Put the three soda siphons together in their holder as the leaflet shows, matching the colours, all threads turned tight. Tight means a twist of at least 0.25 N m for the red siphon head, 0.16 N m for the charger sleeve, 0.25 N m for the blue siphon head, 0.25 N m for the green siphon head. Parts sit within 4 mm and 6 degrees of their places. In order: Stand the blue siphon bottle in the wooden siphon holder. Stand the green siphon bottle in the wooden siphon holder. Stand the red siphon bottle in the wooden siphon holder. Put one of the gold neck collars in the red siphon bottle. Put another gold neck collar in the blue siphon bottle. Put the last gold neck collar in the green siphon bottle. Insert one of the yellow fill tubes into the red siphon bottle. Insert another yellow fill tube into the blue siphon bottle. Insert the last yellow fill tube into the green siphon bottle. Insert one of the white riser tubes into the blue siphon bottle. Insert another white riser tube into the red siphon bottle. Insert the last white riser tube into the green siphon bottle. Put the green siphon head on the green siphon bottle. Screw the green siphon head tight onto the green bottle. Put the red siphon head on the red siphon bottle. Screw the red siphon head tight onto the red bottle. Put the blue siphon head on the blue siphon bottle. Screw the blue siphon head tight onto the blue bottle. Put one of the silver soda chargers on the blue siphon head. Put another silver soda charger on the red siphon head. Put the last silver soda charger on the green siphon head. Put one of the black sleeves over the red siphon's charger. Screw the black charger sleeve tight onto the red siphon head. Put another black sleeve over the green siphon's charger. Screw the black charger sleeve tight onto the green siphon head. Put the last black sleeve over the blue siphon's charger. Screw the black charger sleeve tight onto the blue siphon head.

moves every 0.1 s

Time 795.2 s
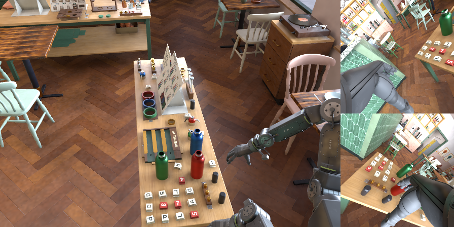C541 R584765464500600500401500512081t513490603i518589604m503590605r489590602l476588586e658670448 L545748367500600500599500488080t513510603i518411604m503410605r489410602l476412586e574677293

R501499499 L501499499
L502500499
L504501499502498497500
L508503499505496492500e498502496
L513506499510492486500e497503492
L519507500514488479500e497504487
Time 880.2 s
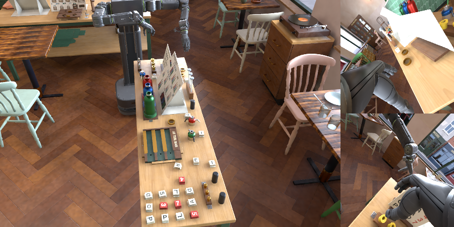C541 R454761802500600503598499518050t513508605i520571606m506570605r492534556l482532550e358719780 L530793803500600500483500598080t513510603i518411604m503410605r489410602l476412586e529731900

B503517475
B502512481
B502508487
B501505493
hold
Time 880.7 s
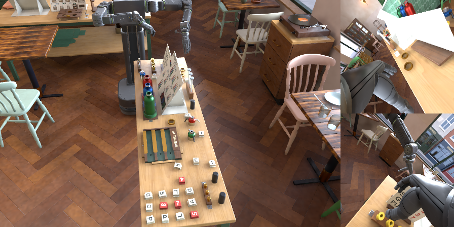C541 R455761800500600503599499512050t513508605i520571606m506570605r492534556l482532550e358719783 L531793796500600500488500599080t513510603i518411604m503410605r489410602l476412586e536731892

hold
hold
hold
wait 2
Lr500501500
Li501500500m501500500r500517501l501507503
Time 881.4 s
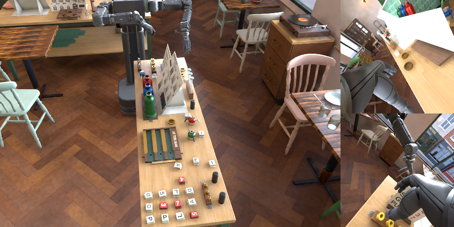C541 R455761800500600503599499512050t513508605i520571606m506570605r492534556l482532550e358719783 L531793796500600500488500599080t513510603i518411604m503410605r489410602l476412586e536731892

Li502500500r501544489l503531505
Lm502500500r502552464l506551488
Lr502535456l505545464
Lr501511467l505521461
Ll500502477
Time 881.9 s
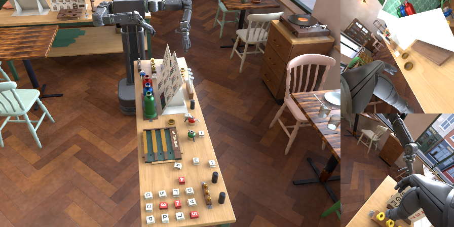C541 R455761800500600503599499512050t513508605i520571606m506570605r492534556l482532550e358719783 L531793796500600500488500599080t513510603i520411604m505410605r492466560l483468558e536731892

Lr500500496l500500495
R497500501 L499498499t500498501i500506501m500503500l500500498
R488504498500501500500 L498495490500501500500t500492501i500508501m500508500r500500499
R475509495500503500500 L496490478500502500500t500489501i500507501m500512500
R459516491500505500500 L493485462500504500500t500493500i500505500m500505500
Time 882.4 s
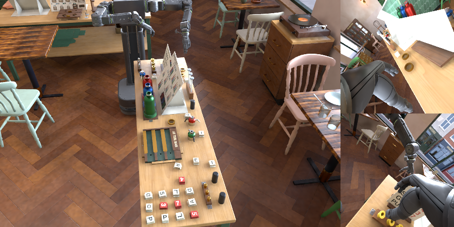C541 R453762799500600503599499511050t513508605i520571606m506570605r492534556l482532550e355719783 L531792794500600500489500599072t513503604i520419605m505418605r492466555l482467550e537731889

R445522487500507500500 L492480449500505500500t500495500i500505500m500505500
R436526485499508500500e436512510 L490476441500506500500t500494501i500503500m500503500
R432528484499508500500 L490474436499507500500t500484500i500507500m500509499r500500498l500500498
R430528484500508501500 L490473434499507499500t499500500i500501500m500501500r500500501l500500499
R430528485500508501500 L490473434499507499500t500504499r500500501e492482434
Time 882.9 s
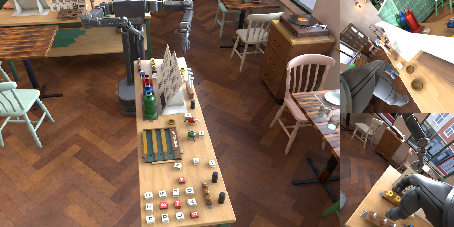C541 R429772793501600502600499501050t513508605i520571606m506570605r492534556l482532550e331725787 L528784771499600501497499600051t513491605i519426605m505427605r492466555l482467549e538726867

R430529485500509501500 L490473433499506499500r500500501l500500501e487481433
R429529484500509501500 L490475434499506500500e482482433
R429529484500509501500 L490485438499506499500
R429529484500508501500 L491499446499505499500
R430529484499508501500 L494517462499504499500
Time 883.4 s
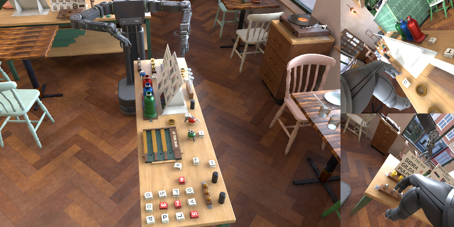C541 R402783787501600502599499489050t513508605i520571606m506570605r492534556l482532550e306730802 L524777746500600501505499600061t513498604i520424605m505424605r492466556l482467550e532720842

R430529484499508501500e456503548 L497533478
R430529485499509501500 L499544491
R430528484500509501500 L500549498
R430528484500509501500 L500551501
R430529484500509501500 L500551501499500500500
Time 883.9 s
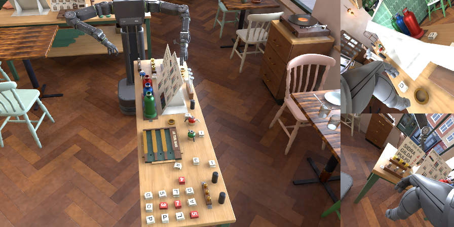C541 R374795780501600501597499478050t513508605i520571606m506570605r492534556l482532550e290732821 L523792740500600501507499600061t513498604i520424605m505423605r492466556l482467550e528726834

R430529484499509501500 L500550501
R430529484499509501500 L500549502e491522488
R432528484499508501500 L500543502
R435526485499508501500 L500535502
R446521488499507501500 L500523501
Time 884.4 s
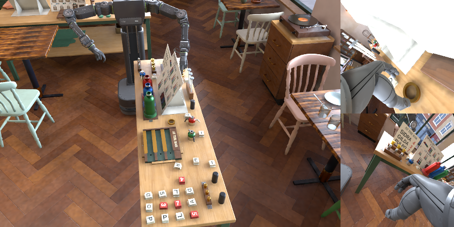C541 R347806773501600500594499467050t513508605i520571606m506570605r492534556l482532550e285732834 L523811740500600500508500600061t513498604i520424605m505423605r492466556l482467550e525735830

R458516491 L500512501
R474510495500503501500
hold
hold
hold
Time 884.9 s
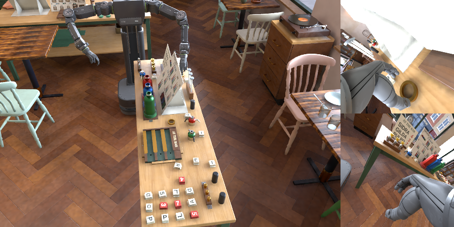C541 R336811771500600500593500462050t513508605i520571606m506570605r492534556l482532550e284732836 L523814740500600500508500600061t513498604i520424605m505423605r492466556l482467550e524737829

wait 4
R501498500 L501499502
hold
hold
R501499501
hold
hold
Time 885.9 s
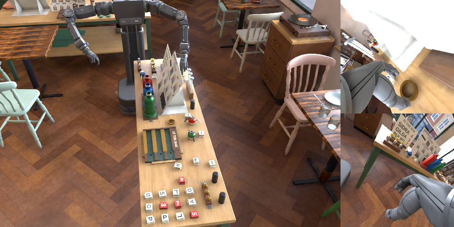C541 R337810771500600500593500462050t513508605i520571606m506570605r492534556l482532550e284732836 L523814740500600500508500600061t513498604i520424605m505423605r492466556l482467550e524737830

hold
R500490501 L499506503
R500478501 L498512506
R500462501 L498516506
R500451502 L499516505
R500441502 L500514503
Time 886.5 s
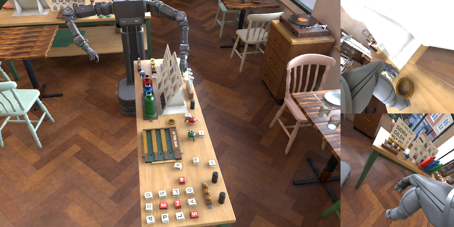C541 R337801771500600500593500462050t513508605i520571606m506570605r492534556l482532550e283730839 L523818741500600500508500600061t513498604i520424605m505423605r492466556l482467550e524739830

R500437502 L500511502t500495500i500502500m500503500
R500434501 Lt500493500i500504500m500505500
R499434501 L500503501t500493500i500504500m500505500
R500436501 Lt500494500i500504500m500505500
R499441502 Lt500495500i500505500m500505500
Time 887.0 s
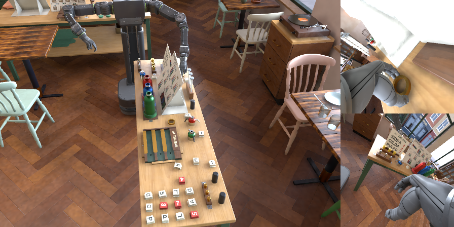C541 R337776771500600500593500462050t513508605i520571606m506570605r492534556l482532550e282726844 L523821741500600500508500600049t513491604i520428605m505429605r492466556l482467550e523741829

R500451502 Lt500495500m500505500
R500463502 Lt500501500i500501500m500502500
R500477501 Lt500495500i500502500m500502500r500500499
Lt500489499i500505500m500505499r500500498l501500498
Lt501483498i500507499m500507498r500500497
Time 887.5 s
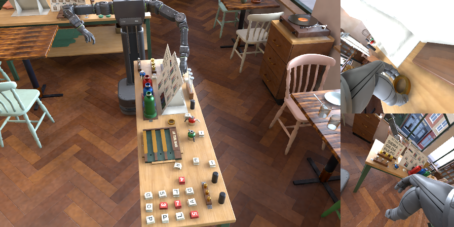C541 R336762771500600500593500462050t513508605i520571606m506570605r492534556l482532550e282725844 L523821741500600500508500600045t513489604i520431606m505432605r492466555l482467550e523741829

Lt501485498
Lt501484497i499508499m500508498r500500498l501500498
Lt501484498r500500498
Lr500500498l501500498
Lr500500498l500500498
hold
L500497501r500500498l500500498
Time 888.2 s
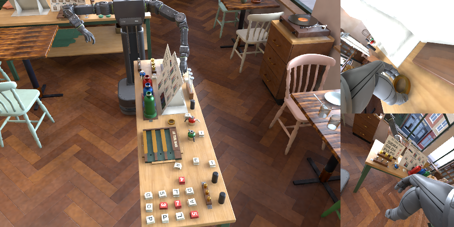C541 R336762771500600500593500462050t513508605i520571606m506570605r492534556l482532550e282725844 L523821741500600500508500600043t513488605i520432605m505432605r492467550l482467545e523741829

L500487501
L500474501
L499459501e509475507
L499449502r500499499l500499499e510469509
L499443502e510469510
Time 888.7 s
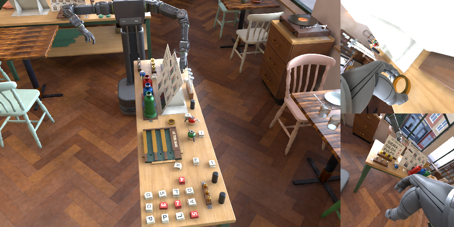C541 R336762771500600500593500462050t513508605i520571606m506570605r492534556l482532550e282725844 L523809741500600500508500600043t513488605i520432605m505432605r492466548l482467544e526734831

L499441502500500500500
L500440501
L499439501r500499499l500499500
L500438501
L500436502
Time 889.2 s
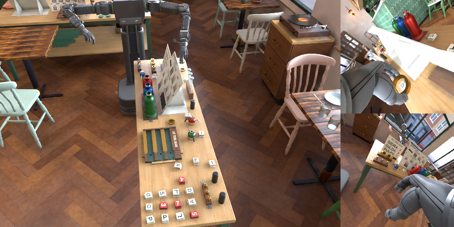C541 R336762771500600500593500462050t513508605i520571606m506570605r492534556l482532550e282725844 L523785741500600500507500600043t513488605i520432605m505432605r492465547l482465543e529724837

L500431501e502477508
L499427501t501484497m500508499r499499499e500475505
L499426501e498474503
L499428502
L499439502
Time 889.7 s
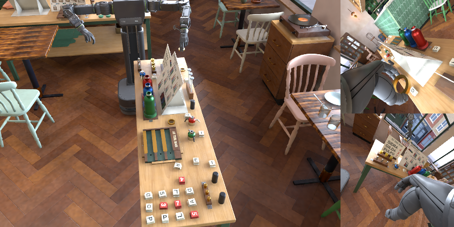C541 R336762771500600500593500462050t513508605i520571606m506570605r492534556l482532550e282725844 L523758741500600500507500600043t513488604i520431605m505432605r491464547l482465543e530715839

L500453502
L500471501
hold
hold
hold
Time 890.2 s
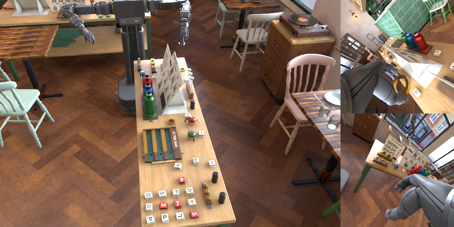C541 R336762771500600500593500462050t513508605i520571606m506570605r492534556l482532550e282725844 L523749741500600500508500600043t513488604i520431605m505432605r491464547l482465543e529711839

hold
hold
B500497504
B499491510
B497484518
B497477526
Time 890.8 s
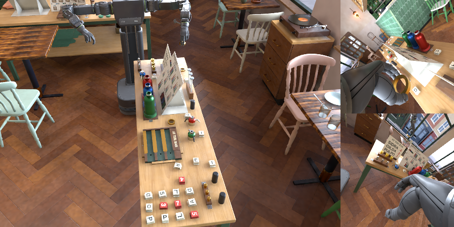C541 R337761769500600500594500465050t513508605i520571606m506570605r492534556l482532550e279725840 L524749745500600500505500600043t513488604i520431605m505432605r491464547l482465543e526711843

R497500502 B496471533
B496465540
B495460546
B495455552
B495450558
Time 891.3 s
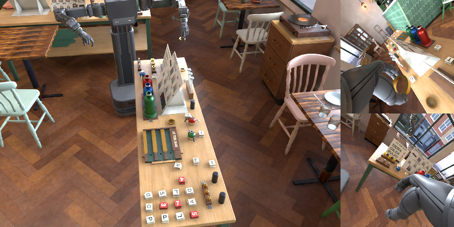C541 R336762759500600500598500480050t513508605i520571606m506570605r492534556l482532550e268725819 L524749764500600500489500599043t513488604i520431605m505432605r491464547l482465543e511711861

L498498501 B495445563
B494441567
B494438571
B494435574
B494433576
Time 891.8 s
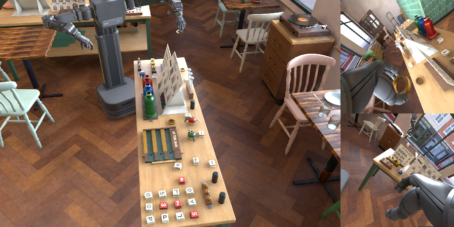C541 R337761741500600500600500506050t513508605i520571606m506570605r492534556l482532550e257725782 L518748795500600500464500593043t513488604i520431605m505432605r491464547l482465543e481711885

B494431578
B494431579
B494431579
B494431579
B494432578
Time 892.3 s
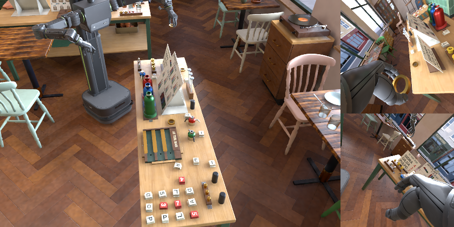C541 R345762722500600500594500535050t513508605i520571606m506570605r492534556l482532550e256725738 L502748827500600500438500578043t513488604i520431605m505432605r491464547l482465543e440711902

B495434576
B495436572
B494439569
B494443565
B495448561
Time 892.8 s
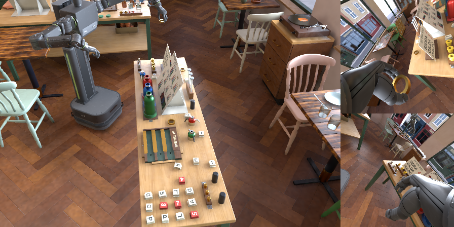C541 R357762707500600500581500559050t513508605i520571606m506570605r492534556l482532550e267725699 L479748850500600500419500559043t513488604i520431605m505432605r491464547l482465543e400711907

B495452555
B495457549
B496462543
B496468537
B497475530
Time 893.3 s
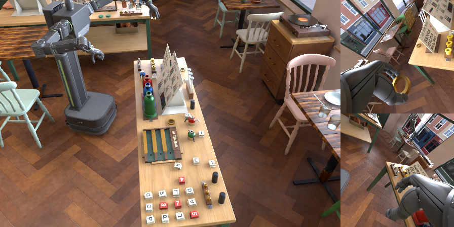C541 R367762700500600500569500573050t513508605i520571606m506570605r492534556l482532550e280725675 L462748862500600500410500543043t513488604i520431605m505432605r491464547l482465543e373711904

B497481522
B498487514
B499494507
B502496503
B505492503
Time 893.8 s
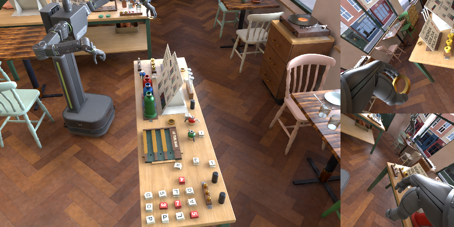C541 R370762698500600500565500576050t513508605i520571606m506570605r492534556l482532550e284725669 L457748865500600500408500539043t513488604i520431605m505432605r491464547l482465543e366711902

B509484507
B514476511
B519469514
B523462517
B526456520
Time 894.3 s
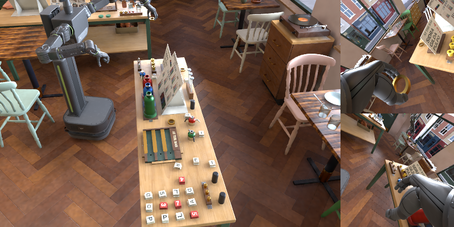C541 R380762687500600500562500579050t513508605i520571606m506570605r492534556l482532550e296725653 L459748858500600500406500535043t513488604i520431605m505432605r491464547l482465543e368711890

B529452522
B532448524
B535444525
B536442526
B536441527
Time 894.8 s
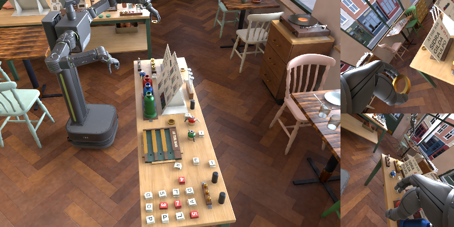C541 R403762664500600500554500584050t513508605i520571606m506570605r492534556l482532550e322725624 L466748842500600500403500526043t513488604i520431605m505432605r491464547l482465543e372711866

B536441527
B536442527
B535444526
B533447524
B530451522
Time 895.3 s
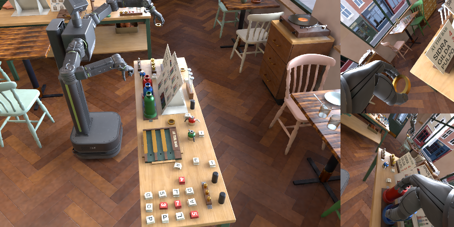C541 R430762642500600500545500589050t513508605i520571606m506570605r492534556l482532550e353725594 L475748825500600500401500516043t513488604i520431605m505432605r491464547l482465543e378711840

B527456520
B523461518
B519467515
B515474512
B511482508
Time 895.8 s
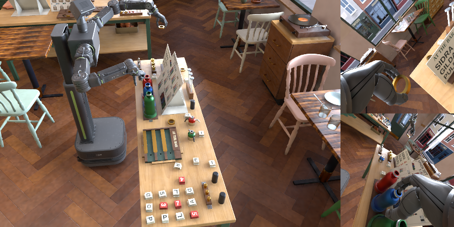C541 R448762630500600500540500592050t513508605i520571606m506570605r492534556l482532550e374725577 L481748815500600500400500510043t513488604i520431605m505432605r491464547l482465543e384711824

B506490505
hold
hold
hold
hold
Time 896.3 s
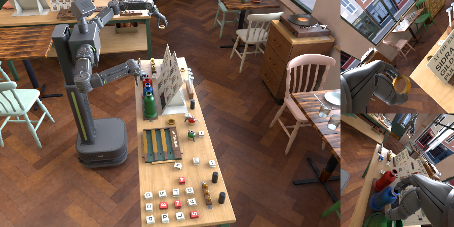C541 R450761629500600500539500592050t513508605i520571606m506570605r492534556l482532550e377725575 L482748815500600500400500509043t513488604i520431605m505432605r491464547l482465543e384711822

hold
hold
hold
hold
hold
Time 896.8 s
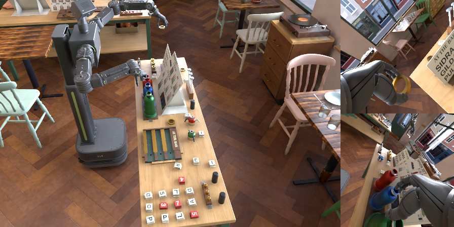C541 R450762629500600500539500592050t513508605i520571606m506570605r492534556l482532550e377725575 L482748815500600500400500509043t513488604i520431605m505432605r491464547l482465543e385711822

hold
R501503489500504500500 L497500488500503500500
R502506477500509500500 L495502474500507500500
R504511461500516500500 L492504456500512500500
R505515449500521500500 L490505442500515500500
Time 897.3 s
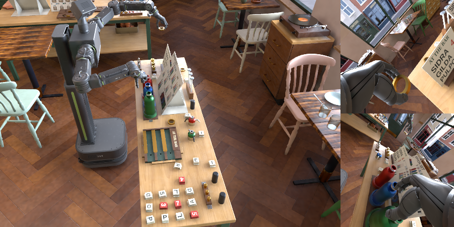C541 R451763624500600500546500589050t513508605i520571606m506570605r492534556l482532550e374725575 L481749809500600500401500515043t513488604i520431605m505432605r491464547l482465543e384711822

R506520440500524499500 L488506433500518500500e505498497
R507524437500525499500 L488507428500519500500e508497495
R506529439500524499500 L487507426499520500500e512497493
R506531444499523500500 L487508425499520500500e515497491
R504528455499518500500 L487508425499520500500e519497488
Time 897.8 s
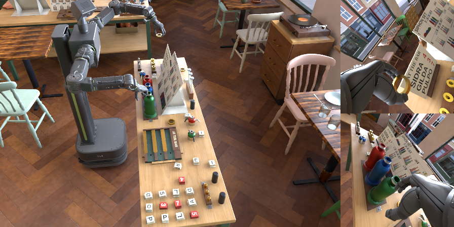C541 R454773600500600501572499570050t513508605i520571606m506570605r492534556l482532550e365724574 L477752781500600501408500539043t513488604i520431605m506432605r491464547l482465543e387711821

R503523467499514499500 L487508425499520500500e523497485
R501515480 L487507425499520500500e525498483
L487507426499520500500e527497480
R499502497499502500500 L486508426499520500500e529497477
L486508426499520500500e532499473
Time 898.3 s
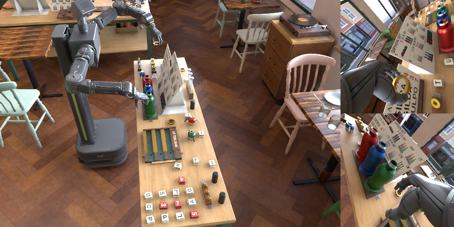C541 R454779592500600501580499560050t513508605i520571606m506570605r492534556l482532550e364724574 L472756752500600501422500562043t513488604i520431605m506432605r491464547l482465543e397709814

L487507426499520500500e533500470
L487507426499520500500e534500466
L487508426499520500500e534500462
R499499501 L487508426500520500500
L487507426500520500500
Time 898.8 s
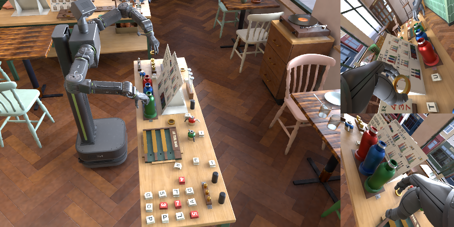C541 R455779591500600500580500560050t513508605i520571606m506570605r492534556l482532550e364724574 L467759722500600501441499581043t513488604i520431605m506432605r491464547l482465543e409708801

L487507426499520500500
L487507426499519500500e530509449
L487508426499519500500e527509446
L487507426499520499500e525510441
L487508427499520499500e522514439
